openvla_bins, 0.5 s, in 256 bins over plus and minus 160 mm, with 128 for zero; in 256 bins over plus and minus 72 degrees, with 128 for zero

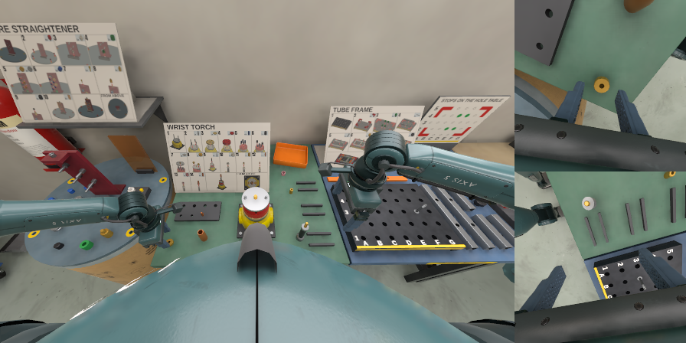R 236 101 475, 0 66 75, 6 -75 66, 104. L -314 226 589, 0 66 75, 28 73 -63, 45. Base. Head 0 49. Camera 645, 0 -66 -75

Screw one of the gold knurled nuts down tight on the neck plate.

128 128 128 128 128 128 242 126 147 145 128 128 128 104 128 128 128 128 128
